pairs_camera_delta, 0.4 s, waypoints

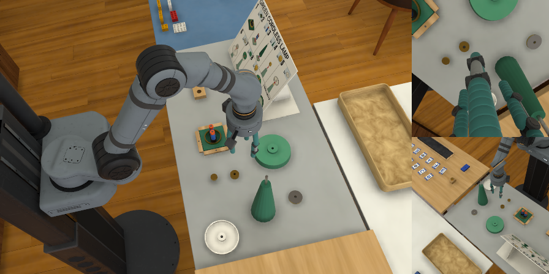R 120 30 1161, 9 52 85, 96 -26 6, 60. Camera 1244, -10 -52 -85

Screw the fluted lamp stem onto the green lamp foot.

position x=+48 y=+65 z=-137 rotation rx=-2.4 ry=-11.5 rz=-19.0
